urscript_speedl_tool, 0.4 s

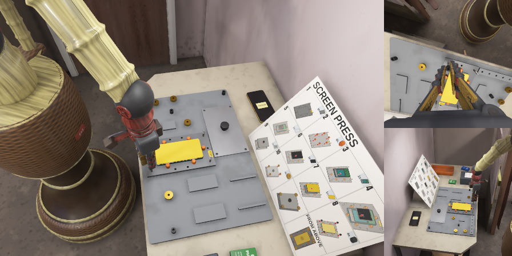R -112 694 366, 0 100 0, -50 0 87, 11. Base. Camera 779, 1 82 58, 100 -2 0

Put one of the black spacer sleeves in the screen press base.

speedl(in_tool([0.000, 0.001, 0.009, 0.00, 0.00, -0.02]), a=5)
rq_move(241)
set_base([0.000, 0.000, 0.000])
